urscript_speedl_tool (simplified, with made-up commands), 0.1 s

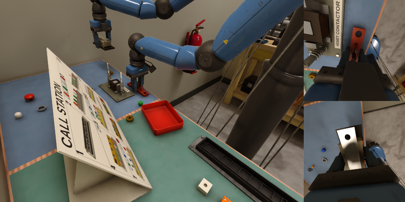R -252 283 879, 0 100 0, 76 0 65, 58. L -51 425 677, 0 100 0, 76 0 65, 30. Base. Camera 440, 3 60 80, 100 -5 0

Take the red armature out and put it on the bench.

right: speedl(in_tool([0.000, 0.000, 0.000, 0.00, 0.00, 0.00]), a=5)
right: rq_move(125)
left: speedl(in_tool([0.000, 0.000, 0.000, 0.00, 0.00, 0.00]), a=5)
left: rq_move(126)
set_base([0.000, 0.000, 0.00])
